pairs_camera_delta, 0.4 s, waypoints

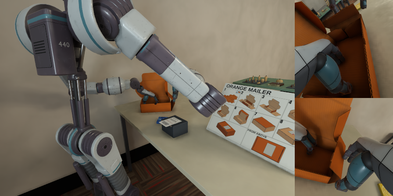R 221 -1 1226, -10 94 33, 20 -31 93, 74, tips 21 11 153, 29 105 155, 6 105 155. L 30 73 1324, 9 95 31, -93 19 -30, 76, tips 20 -9 153, 29 -106 154, 6 -104 154. Base. Camera 481, -9 -95 -29

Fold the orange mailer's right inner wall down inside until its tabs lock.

R: position x=-16 y=+2 z=+3 rotation rx=-0.4 ry=-0.5 rz=+0.1 grip=-1 thumb thumb_x=+0 thumb_y=+0 thumb_z=+0 index index_x=+1 index_y=+0 index_z=+0 middle middle_x=+0 middle_y=+0 middle_z=+0 | L: position x=-1 y=+22 z=+4 rotation rx=+0.1 ry=+0.3 rz=+0.6 grip=-3 thumb thumb_x=+1 thumb_y=-3 thumb_z=+1 index index_x=+1 index_y=+2 index_z=+0 middle middle_x=+0 middle_y=+0 middle_z=+0 | base forward=+0 left=+0 turn_left=+0.1
